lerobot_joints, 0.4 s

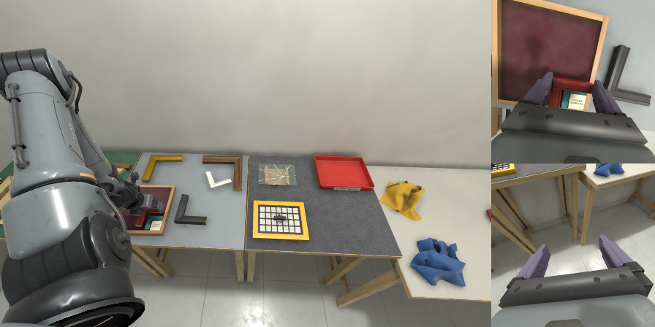R joints 0 66 -60 111 15 -5 -146, 382 -226 40, 68 52 -52, 67 -73 14, 94. L joints 7 113 -101 119 14 -21 -35, 48 619 77, 14 27 -95, 89 -46 0, 75. Torso joints 543. Base. Head 63 49. Camera 196 70 824, 30 59 -75, 89 -45 0
{"right_j1.pos": -0.5, "right_j2.pos": 66.2, "right_j3.pos": -60.2, "right_j4.pos": 111.5, "right_j5.pos": 14.8, "right_j6.pos": -5.1, "right_j7.pos": -146.3, "right_grip.pos": 100, "left_j1.pos": 6.8, "left_j2.pos": 112.6, "left_j3.pos": -101.4, "left_j4.pos": 118.8, "left_j5.pos": 14.0, "left_j6.pos": -21.3, "left_j7.pos": -34.7, "left_grip.pos": 80, "t1.pos": 543.2, "forward.pos": 0.0, "left.pos": 0.0, "turn_left.pos": 0.0, "pan.pos": 62.9, "tilt.pos": 48.7}

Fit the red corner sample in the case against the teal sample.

{"right_j1.pos": -0.5, "right_j2.pos": 66.2, "right_j3.pos": -60.2, "right_j4.pos": 111.5, "right_j5.pos": 14.8, "right_j6.pos": -5.1, "right_j7.pos": -146.3, "right_grip.pos": 100, "left_j1.pos": 6.9, "left_j2.pos": 110.2, "left_j3.pos": -101.4, "left_j4.pos": 117.2, "left_j5.pos": 13.9, "left_j6.pos": -22.1, "left_j7.pos": -34.4, "left_grip.pos": 70, "t1.pos": 543.2, "forward.pos": 0.0, "left.pos": 0.0, "turn_left.pos": 0.0, "pan.pos": 62.9, "tilt.pos": 48.7}
